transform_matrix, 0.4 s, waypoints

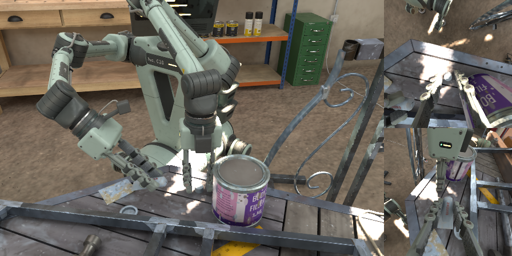R 538 314 64, -32 64 -69, 88 48 4, 26. L 455 383 22, 1 1 -100, -67 74 0, 34. Camera 909 682 505, -70 -49 -52, -58 82 0
right matrix: -0.362 0.875 -0.321 0.538 0.595 0.482 0.643 0.314 0.718 0.042 -0.695 0.064; gripper: 0.026
left matrix: -0.743 -0.669 0.009 0.455 -0.669 0.743 0.006 0.383 -0.011 -0.001 -1.000 0.022; gripper: 0.034

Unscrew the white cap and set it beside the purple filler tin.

right matrix: -0.356 0.871 -0.337 0.536 0.625 0.490 0.608 0.321 0.695 0.006 -0.719 0.040; gripper: 0.000
left matrix: -0.743 -0.669 0.008 0.455 -0.669 0.743 0.003 0.382 -0.009 -0.003 -1.000 0.060
